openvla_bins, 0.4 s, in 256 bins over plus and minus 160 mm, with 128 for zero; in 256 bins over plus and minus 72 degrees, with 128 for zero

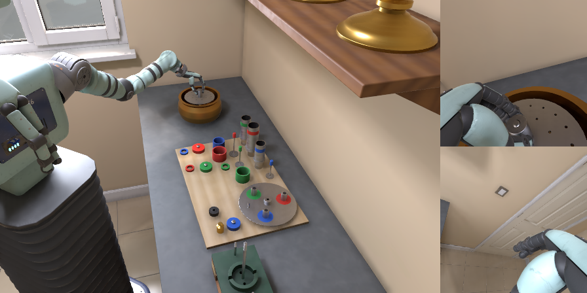R -237 2 399, 0 79 62, 91 26 -33, 81, tips 13 -10 103, 18 89 104, 3 90 105. L -99 -261 1605, 26 92 29, -81 38 -46, 16, tips 14 -24 104, 20 -52 106, 5 -54 104. Base. Camera 920, 0 -79 -62

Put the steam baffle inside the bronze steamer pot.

128 128 128 128 128 128 255 128 128 128 128 128 128 128 128 128 128 156 149 128 128 128 4 128 128 128 128 128 128 128 128 128 128 128 128
